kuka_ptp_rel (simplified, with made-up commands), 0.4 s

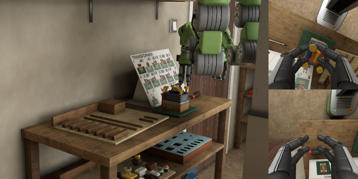R joints 51 -24 88 48 61 -149 -80, 332 -504 135, 0 0 -100, 0 100 0, 22, tips 18 -19 147, 18 19 147, -18 19 147, -18 -19 146. L joints -52 3 85 18 49 -134 33, 376 -184 153, 0 1 -100, -35 93 0, 24, tips 18 20 147, 18 -20 146, -18 -20 146, -18 20 147. Torso joints 759. Base. Camera -513 1476 536, 57 -79 -22, -81 -59 2

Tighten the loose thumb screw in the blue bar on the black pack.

R: PTP_REL {A1 -0.01, A2 0.00, A3 0.67, A4 -0.48, A5 0.38, A6 -0.47, A7 0.40}
R: GRIP(22.6)
L: PTP_REL {A1 -1.05, A2 -2.64, A3 1.81, A4 1.94, A5 1.93, A6 -2.50, A7 50.11}
L: GRIP(23.4)
SET_torso({t1 -3.0})
